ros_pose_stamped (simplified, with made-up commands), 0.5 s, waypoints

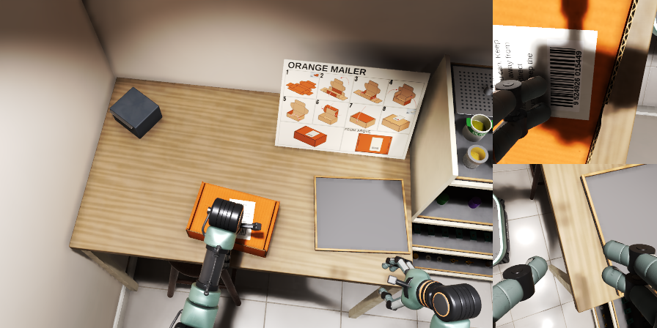R 405 -166 210, 27 39 -88, 96 -4 28, 44, tips 0 -31 146, 12 30 146, -12 30 147. L 451 251 91, 12 2 -99, -98 -13 -13, 105, tips 0 94 135, 12 -30 146, -12 -27 145. Base. Camera 82 98 1398, 41 12 -91, 27 -96 0
right_pose: {position: {x: 0.4045, y: -0.1660, z: 0.2101}, orientation: {x: -0.679, y: -0.691, z: -0.242, w: 0.042}}
right_gripper: {position: 0.0439}
right_thumb: {thumb_x: 0.0000, thumb_y: -0.0309, thumb_z: 0.1458}
right_index: {index_x: 0.0115, index_y: 0.0304, index_z: 0.1464}
right_middle: {middle_x: -0.0115, middle_y: 0.0297, middle_z: 0.1469}
left_pose: {position: {x: 0.4507, y: 0.2513, z: 0.0914}, orientation: {x: -0.750, y: 0.658, z: -0.042, w: 0.047}}
left_gripper: {position: 0.1048}
left_thumb: {thumb_x: 0.0000, thumb_y: 0.0936, thumb_z: 0.1354}
left_index: {index_x: 0.0115, index_y: -0.0300, index_z: 0.1464}
left_middle: {middle_x: -0.0115, middle_y: -0.0267, middle_z: 0.1454}
base: {forward: 0.0000, left: 0.0000, turn_left: 0.000}

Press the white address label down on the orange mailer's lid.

right_pose: {position: {x: 0.4041, y: -0.1655, z: 0.2106}, orientation: {x: -0.679, y: -0.691, z: -0.242, w: 0.042}}
right_gripper: {position: 0.0438}
right_thumb: {thumb_x: 0.0000, thumb_y: -0.0309, thumb_z: 0.1459}
right_index: {index_x: 0.0115, index_y: 0.0307, index_z: 0.1464}
right_middle: {middle_x: -0.0115, middle_y: 0.0293, middle_z: 0.1467}
left_pose: {position: {x: 0.4197, y: 0.2476, z: 0.0855}, orientation: {x: -0.749, y: 0.658, z: -0.050, w: 0.060}}
left_gripper: {position: 0.1052}
left_thumb: {thumb_x: 0.0000, thumb_y: 0.0946, thumb_z: 0.1347}
left_index: {index_x: 0.0115, index_y: -0.0302, index_z: 0.1463}
left_middle: {middle_x: -0.0115, middle_y: -0.0263, middle_z: 0.1462}
base: {forward: 0.0002, left: 0.0002, turn_left: 0.000}
